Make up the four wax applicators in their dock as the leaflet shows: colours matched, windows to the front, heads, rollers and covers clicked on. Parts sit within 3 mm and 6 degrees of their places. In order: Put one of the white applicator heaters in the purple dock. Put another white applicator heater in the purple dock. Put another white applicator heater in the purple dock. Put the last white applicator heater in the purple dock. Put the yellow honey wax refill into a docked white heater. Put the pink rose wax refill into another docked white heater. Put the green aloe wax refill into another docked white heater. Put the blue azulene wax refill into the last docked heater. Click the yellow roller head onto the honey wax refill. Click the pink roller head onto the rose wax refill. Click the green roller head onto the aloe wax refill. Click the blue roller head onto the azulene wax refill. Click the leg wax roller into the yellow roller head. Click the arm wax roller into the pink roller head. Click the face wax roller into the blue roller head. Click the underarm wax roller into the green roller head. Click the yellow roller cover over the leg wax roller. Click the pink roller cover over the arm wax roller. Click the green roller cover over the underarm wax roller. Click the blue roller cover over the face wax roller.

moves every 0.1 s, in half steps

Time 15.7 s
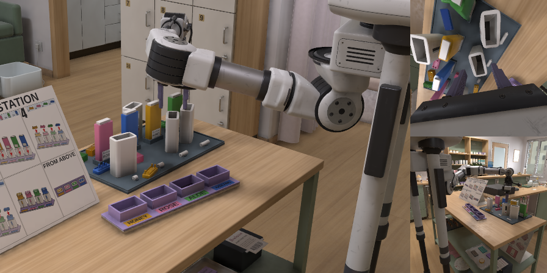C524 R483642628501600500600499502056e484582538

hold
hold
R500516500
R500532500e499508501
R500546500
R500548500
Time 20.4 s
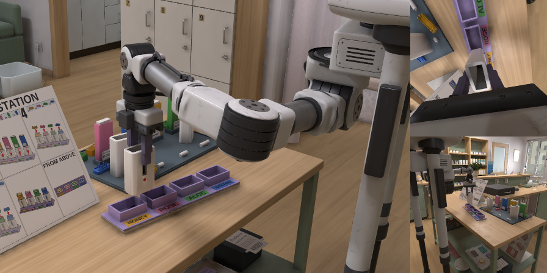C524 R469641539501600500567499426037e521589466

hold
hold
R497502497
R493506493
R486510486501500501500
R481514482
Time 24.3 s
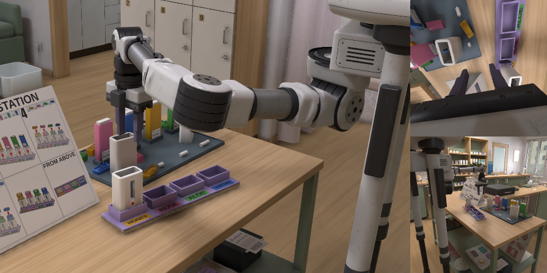C524 R460639569501600500577499436047e500585488

R489496612501488501500e447492591
R489496612501488501500e453492594
R489496612500488500500e457494598
R490496613500488500500e463496601
R490496613500488500500e469500604
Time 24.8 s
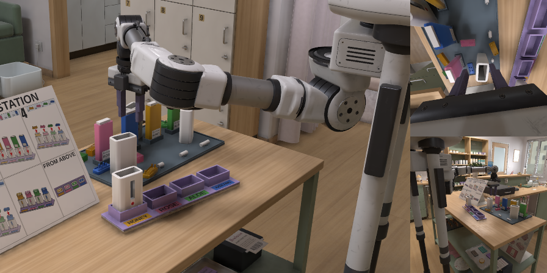C524 R457638597501600500583499444047e488584512

R490494613501488501500e476498605
R489496612501488501500e482500608
R489496612501488501500e489498609
R489496612500488500500e496500613
R489496612500488500500e503500617
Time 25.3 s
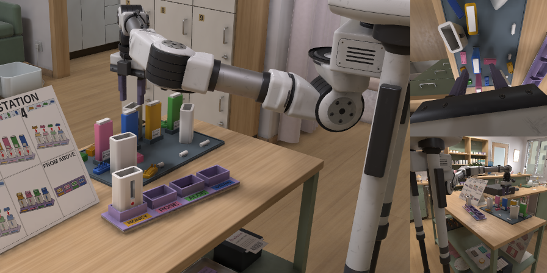C524 R455637625501600500588499453047e484584540

R490506605501488501500
R491516595501490501500
R494528564501494501500
R495532534
R494524509501498501500
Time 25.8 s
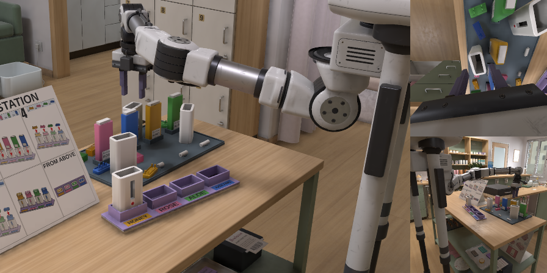C524 R453641645501600500591499460047e486587561

R499510501
hold
hold
hold
R499514499
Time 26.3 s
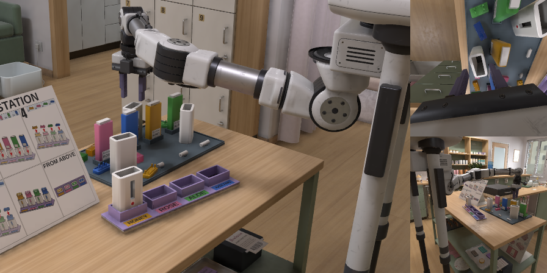C524 R453642645501600500592500460047e486588561

R499530499
R500546497e496516499
R500548500
R500544500
R500534500
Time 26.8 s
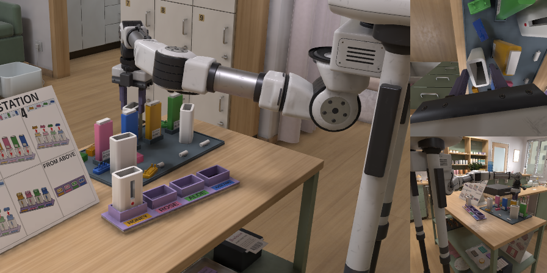C524 R453653645501600500592500460047e485592560

R500522500
R500512500
hold
R500502500
R500500500499500501460
R500500500499500501460
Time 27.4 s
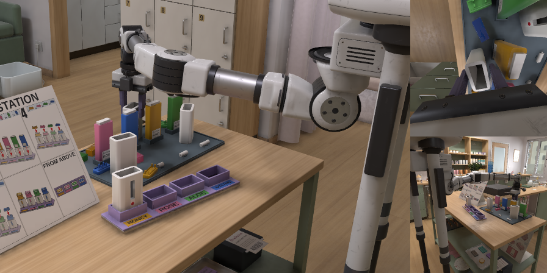C524 R453655644500600500592500460047e485594560

R500500500500500500460
R500500500
hold
R500500500500500500490
R500500500500500500490
R500500500500500500490
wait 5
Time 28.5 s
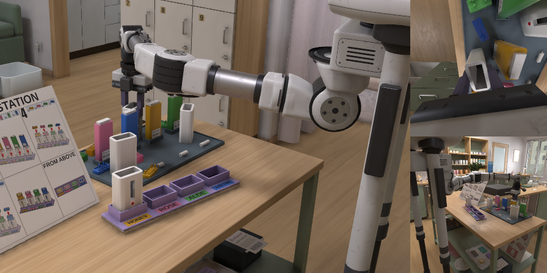C524 R453655644500600500592500460037e485594560

R500480500
R500458500
R500422500e506456503
R503400500
R500382500
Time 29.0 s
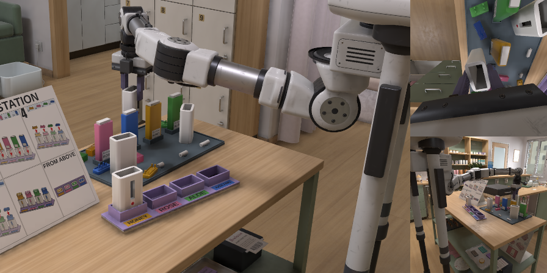C524 R453642644500600500592500460037e486587560

R503382497
R511388486500502500500e511442494
R527402473500504500500e507444476
R545428449500508500500e499456438
R559456429500512500500e493472410
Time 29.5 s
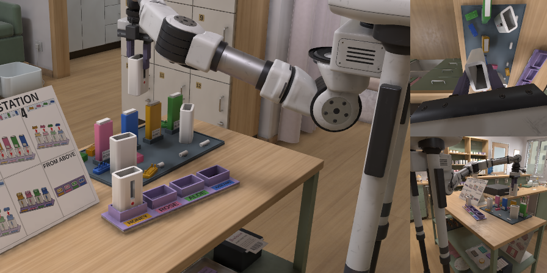C524 R459616637500600500590500457037e488575556

R564488412500514500500e492486388
R564508406499514499500e496496387
R562524402500514497500e499510387
R557532402500514497500e504514390
R550538398499514499500e510520390
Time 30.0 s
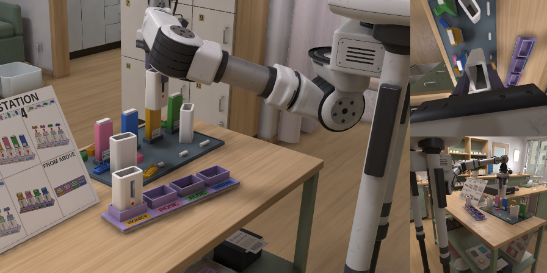C524 R473618616500600501585501447037e487574528

R545540396499514499500e517522391
R541542395499514499500e523528391
R537542393499514499500e530530392
R531542391499514499500e537534391
R524540389500514497500e545534393
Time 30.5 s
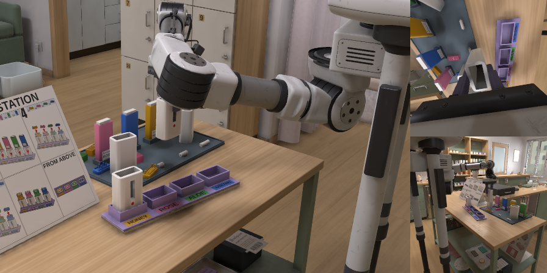C524 R483629587500600500577500436037e493580501

R518540389501514499500e554538393
R514542388500514500500e562538396
R511540388500514500500e570540403
R507538392499512499500e572540411
R502530415499510499500e560528436
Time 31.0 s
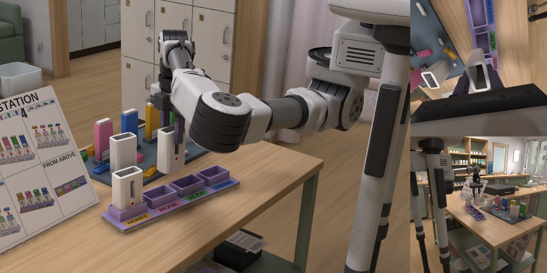C524 R486639560500600501569500428037e509590475

R501520442
R500510472500504500500
hold
hold
hold
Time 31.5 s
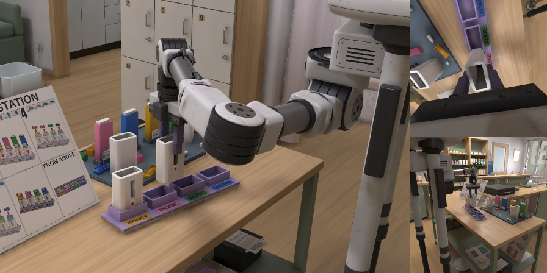C524 R486641555500600501567500426037e515593469

R496500496
R491504492
R486510486
R481514482
R480516480
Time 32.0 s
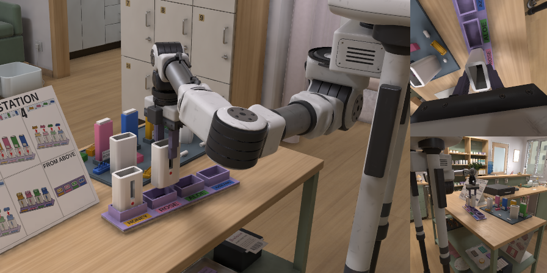C524 R483643552501600501567500426037e516594468

R480516480499500501500
R481512485
R487508490
R494510494
R497516497
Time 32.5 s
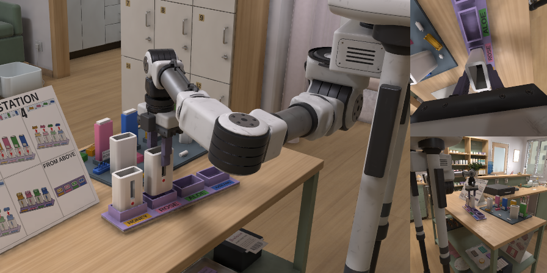C524 R479646549500600500567500426037e517596467

R500524500
R500528500
R500528500e501506499
R500522500
R500514500
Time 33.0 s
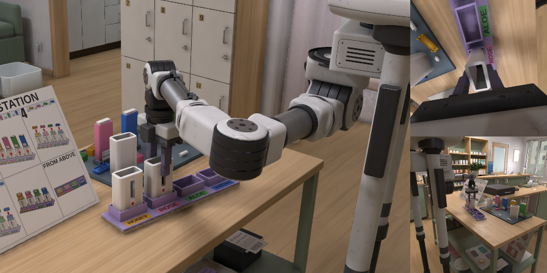C524 R479653549500600500567500426037e518599467

R500510500
hold
hold
R500504500500500500510
R500504500500500500509
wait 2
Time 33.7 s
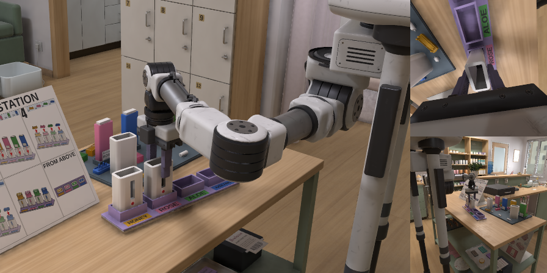C524 R479654549500600500567500426047e518600467

hold
hold
R500496500
R500480500
R500460500
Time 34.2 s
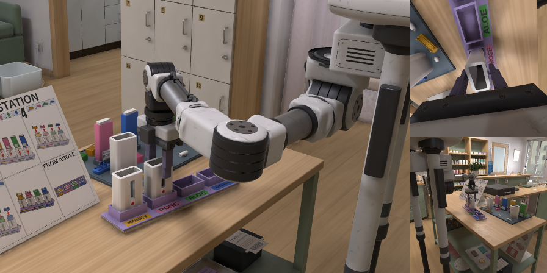C524 R479653549500600500567500426046e518599467

R503436503
R503424511500498500500
R506438540500492500500e472460526
R508464572500484500510e450462549
R513488602500478500500e433470566
